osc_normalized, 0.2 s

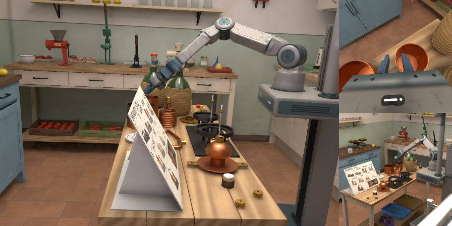R 764 -90 903, 65 -28 -71, -40 -92 0, 32. Base. Camera 544 1585 1231, 5 -97 -25, -100 -7 5

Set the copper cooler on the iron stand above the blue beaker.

[0.033, -0.013, -0.114, 0.000, 0.000, 0.000, 0.42, 0.000, 0.000, 0.000]
